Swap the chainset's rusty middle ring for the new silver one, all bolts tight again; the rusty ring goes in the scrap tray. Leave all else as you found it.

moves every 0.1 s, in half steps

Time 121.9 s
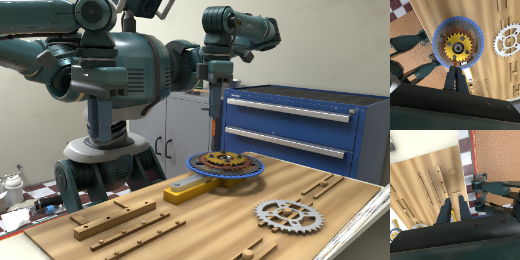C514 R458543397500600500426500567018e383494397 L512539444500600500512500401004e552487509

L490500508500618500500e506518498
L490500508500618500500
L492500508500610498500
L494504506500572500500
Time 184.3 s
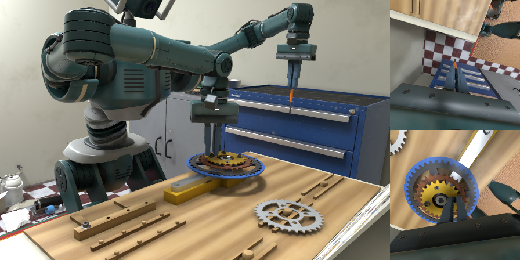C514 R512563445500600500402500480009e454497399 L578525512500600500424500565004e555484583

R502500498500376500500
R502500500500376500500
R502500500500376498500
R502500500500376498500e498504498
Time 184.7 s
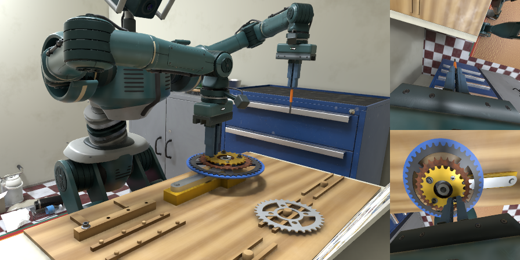C514 R512563445499600500454500411009e454500398 L578525512500600500424500565004e555484583

R502500500500376500500
R502500500498376500500
R502500500500376500500
R502500500500376500500
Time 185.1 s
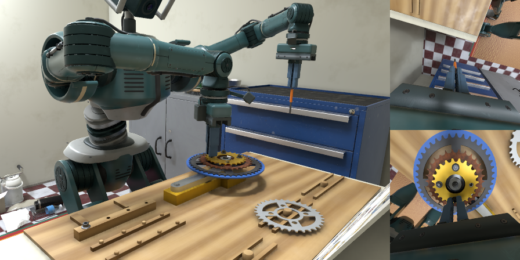C514 R512563445499600500540500408009e454502398 L578525512500600500424500565004e555484583

R502500500500376498500
R502500500500376498500
R502500500500376500500
R502500500500376500500e500502500
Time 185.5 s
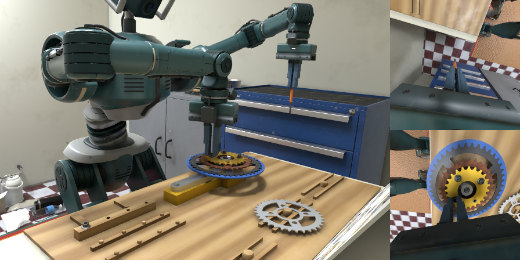C514 R512563445500600500597500474009e454505397 L578525512500600500424500565004e555484583

R500500502500376500500
R500500502500376500500
R500500502500376500500
R500500500500376500500
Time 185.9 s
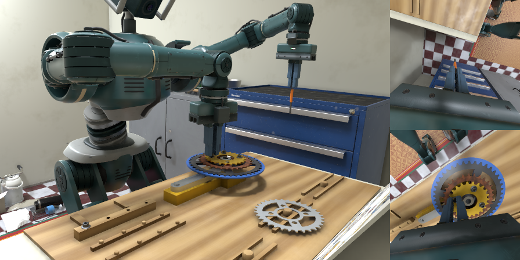C514 R512563445500600500587500550009e454506397 L578525512500600500424500565004e555484583

R500500500500376502500
R500500500500378502500e504502502
R500500500500378500500
R500500500500376500500
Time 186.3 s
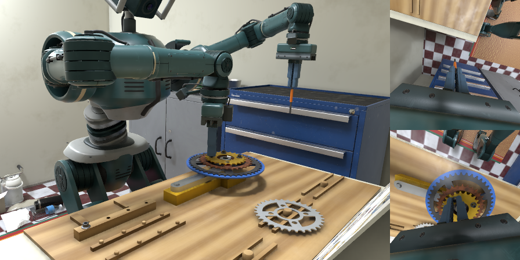C514 R512563445500600500504500600009e454507397 L578525512500600500424500565004e555484583

R500500500500384500500
R500500500500424500500
hold
hold
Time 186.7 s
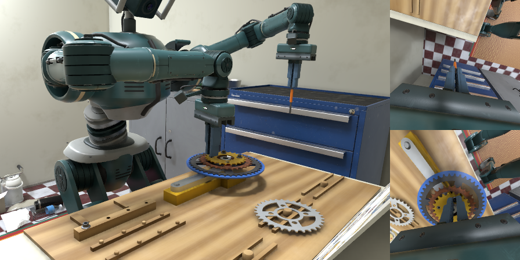C514 R512563445500600500451500587009e454509397 L578525512500600500424500565004e555484583

hold
R500500500498506500505
R500500500498518500500
R500500500500558500500
